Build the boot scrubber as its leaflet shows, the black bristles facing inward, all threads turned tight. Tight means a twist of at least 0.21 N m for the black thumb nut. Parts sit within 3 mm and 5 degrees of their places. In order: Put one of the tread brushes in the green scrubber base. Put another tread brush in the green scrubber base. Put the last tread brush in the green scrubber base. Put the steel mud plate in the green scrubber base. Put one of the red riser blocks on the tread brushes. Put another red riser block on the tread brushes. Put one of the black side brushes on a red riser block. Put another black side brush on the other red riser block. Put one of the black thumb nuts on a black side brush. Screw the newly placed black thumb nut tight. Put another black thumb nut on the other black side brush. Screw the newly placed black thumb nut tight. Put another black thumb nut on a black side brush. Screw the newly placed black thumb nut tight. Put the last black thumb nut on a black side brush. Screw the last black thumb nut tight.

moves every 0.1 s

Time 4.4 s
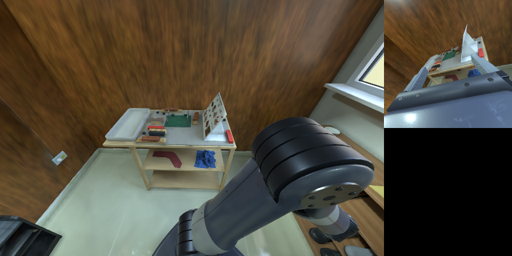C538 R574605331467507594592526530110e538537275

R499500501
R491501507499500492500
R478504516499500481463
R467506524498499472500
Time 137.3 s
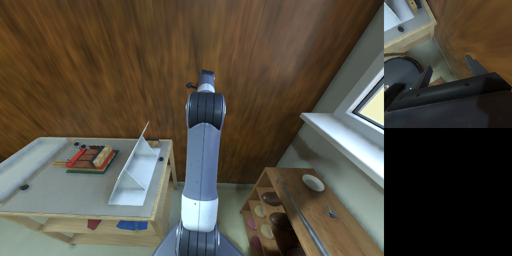C538 R512605426486594532523472593084e511544322

R497501501503489497500
R492501501506477494500
R488503502508470492500
R485506503509468491500
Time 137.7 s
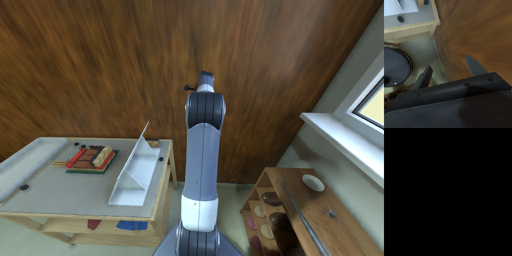C538 R509606426483592535494464593084e510544321

R482508503509468491500
R480507503508468491500
R479508504508468490500
R478509504509467491500
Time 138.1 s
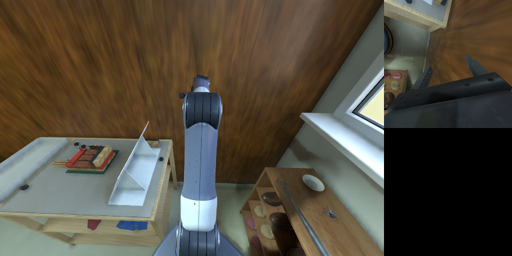C538 R501609428478591536447458573084e508545322

R478510504508467491500
R478511504508468491500
R477512504508468491500
R476512503508467492500
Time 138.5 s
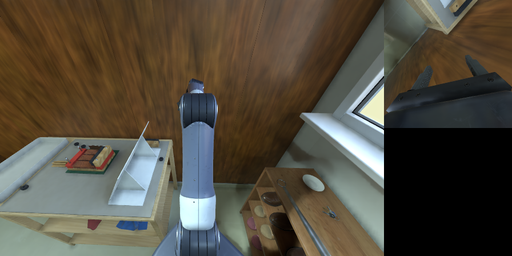C538 R491614430473590535414461533084e506547325

R475512504508467492500
R475513504508468492500
R475514503508468493500
R475513503508467494500
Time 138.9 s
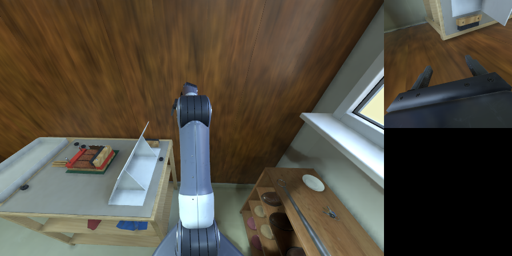C538 R481620432467589531405469489084e503551331

R474515503508466495500
R473516503508467496500
R473517503509467496500
R472518502509467497500
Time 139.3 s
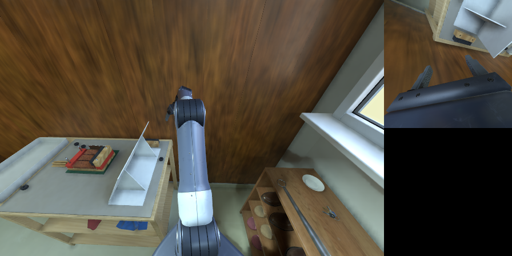C538 R470627434460589523422480441084e500557338

R473520502509467499500
R471522502509466500500
R470525501509466500500
R469529500508467501500
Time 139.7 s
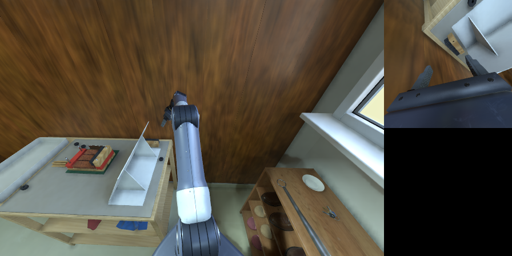C538 R457636435452587512461491408084e495567346

R470535500507473502500
R471540500505482503500
R471542500503491502500
R471544500
